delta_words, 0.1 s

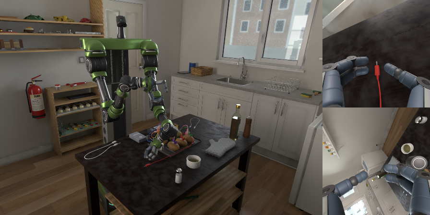R 31 326 1169, 85 52 -10, -51 85 12, 34, tips 0 -26 129, 12 24 131, -12 25 131. L -76 739 1175, -52 66 -55, -43 35 83, 31, tips 0 25 130, 12 -24 131, -12 -23 131. Base. Camera 1549, 1 32 95, 100 -2 0

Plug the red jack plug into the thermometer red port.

R right 0 tipaway 0 open 1t500500500i500500500m500500500 L right 5 down 19 near 4 tipaway 0 close 7t500497500i500503500m500503500 B500500500
